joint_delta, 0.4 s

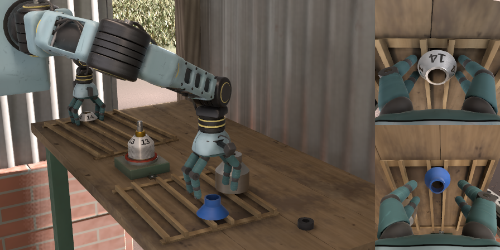R joints 92 81 -118 111 -99 66 32, 390 -384 84, 0 0 -100, -100 1 0, 75, tips 19 -46 131, 19 46 131, -19 46 131, -19 -46 131. L joints 79 81 -115 86 -89 54 13, 384 506 17, 0 0 -100, 99 13 0, 76, tips 19 46 132, 19 -46 131, -19 -45 131, -19 46 132. Torso joints 805. Base. Camera -206 -1428 599, 44 85 -29, 89 -46 -2

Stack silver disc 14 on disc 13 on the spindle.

R500499500500500500500501t500500500i500500500m500500500r500500500 L495496498496500492501494t500496500i500505500m500504500r500496500
